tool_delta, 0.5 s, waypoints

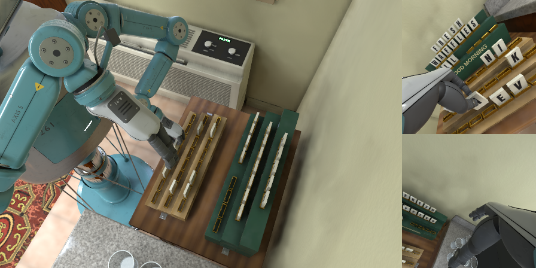R -107 512 244, 0 100 0, 80 0 -60, 96, tips 15 -12 123, 21 106 124, 4 106 125. L -110 1047 497, 11 99 -4, -94 12 31, 0, tips 15 -36 124, 17 -54 125, 7 -44 68. Base. Camera 1148, -2 89 45, 100 2 0

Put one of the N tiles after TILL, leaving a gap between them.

R500500500 L528419428500500500500t501490497i502510496m500500496 B500500500
